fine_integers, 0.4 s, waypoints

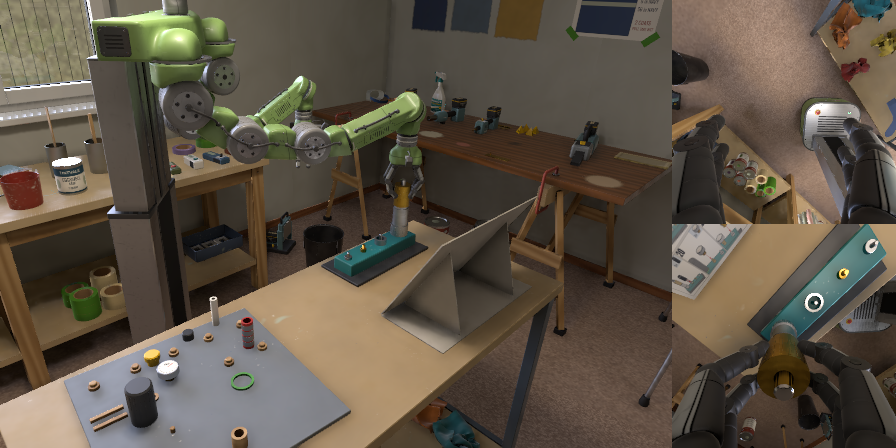R 650 9 193, 0 0 -100, -100 3 0, 29, tips 19 -23 146, 18 23 146, -18 22 146, -18 -22 146. L 346 402 167, 0 0 -100, 0 -100 0, 126, tips 18 74 147, 18 -74 147, -18 -74 147, -18 74 147. Base. Camera 376 -1351 751, 5 90 -44, 100 -4 2
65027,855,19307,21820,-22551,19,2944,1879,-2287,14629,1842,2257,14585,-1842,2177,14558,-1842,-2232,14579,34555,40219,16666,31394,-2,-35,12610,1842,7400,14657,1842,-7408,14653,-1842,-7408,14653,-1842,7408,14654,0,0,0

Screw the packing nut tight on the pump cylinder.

65005,855,19332,10169,-29674,19,1551,1824,-1244,14306,1842,859,14154,-1842,831,14136,-1842,-839,14141,34549,40108,16730,31409,-2,-13,12610,1842,7401,14657,1842,-7409,14653,-1842,-7409,14653,-1842,7408,14653,-24,-42,-7
